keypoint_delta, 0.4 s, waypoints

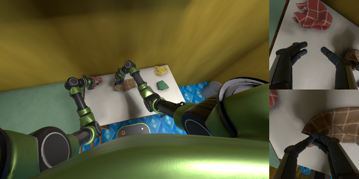R -154 760 459, -25 97 -8, 91 26 32, 0, tips 0 -9 144, 12 2 146, -12 0 145. L -372 737 413, -2 96 29, 84 -14 52, 36, tips 0 27 146, 12 -26 146, -12 -26 147. Base. Head -11 63. Camera 853, 0 89 45, 100 0 0

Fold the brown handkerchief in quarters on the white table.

R564486517460481496458488494t500523487i500482490m500486492 L500500500504499502497500497t500500500i500499500m500500500 B500500500 E500500
